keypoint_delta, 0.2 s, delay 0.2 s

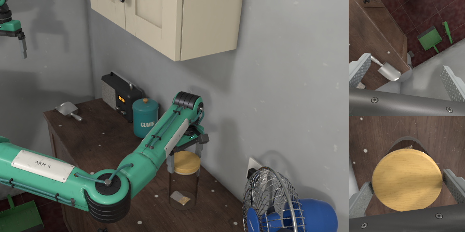R 59 743 954, 1 100 0, -75 1 -66, 110. L -584 523 1279, 0 100 0, -98 0 21, 110. Camera 917, 2 52 86, 100 -3 0

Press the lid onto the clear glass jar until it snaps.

R500495500 L500501500501499500501499500
